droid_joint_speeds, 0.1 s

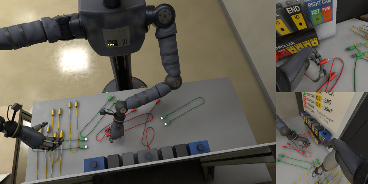R joints -53 110 35 88 152 -55 -41, 493 -350 296, -28 37 -88, 79 61 0, 96, tips 15 -12 123, 21 106 124, 4 106 125, -13 107 122, -28 104 102. L joints 45 11 -85 86 9 -56 97, 495 -125 45, 0 -43 -90, -100 1 0, 3, tips 17 -34 106, 18 -59 108, 7 -45 63, -10 -42 56, -22 -42 51. Torso joints 854. Base. Camera 709 6 1108, -40 7 -91, 15 99 1

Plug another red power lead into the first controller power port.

[0.02, 0.00, 0.00, 0.01, -0.01, 0.00, 0.02, 0.00, 0.000, 0.000, 0.000, 0.000, 0.000, 0.000, 0.000, 0.000, 0.000, 0.000, 0.000, 0.000, 0.000, 0.000, 0.000, 0.09, 0.13, 0.08, 0.26, 0.20, -0.28, 0.05, 1.00, 0.000, 0.000, 0.000, 0.000, 0.000, 0.000, 0.000, 0.000, 0.000, 0.000, 0.000, 0.000, 0.000, 0.000, 0.000, -0.005, 0.000, 0.000, 0.00]
